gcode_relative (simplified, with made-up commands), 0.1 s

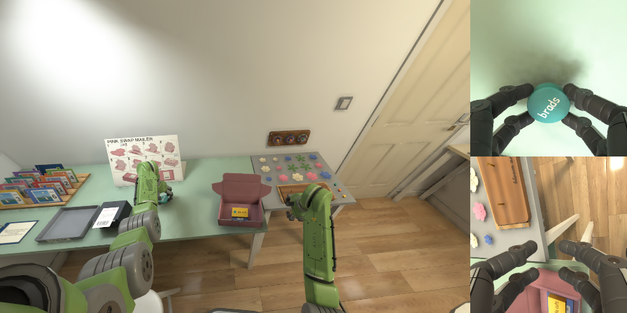R 519 -228 149, 41 0 -91, -91 0 -41, 23, tips 18 -20 147, 18 19 146, -18 19 146, -18 -20 146. L 606 446 30, 6 3 -100, -50 87 0, 32, tips 19 24 145, 18 -25 145, -18 -24 146, -18 23 146. Base. Camera 119 7 799, 75 5 -66, 6 -100 0

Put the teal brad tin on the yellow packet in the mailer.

T2 G91 G1 X-1.6 Y-6.9 Z16.6 A0.0 B0.0 C-0.5 S18.0
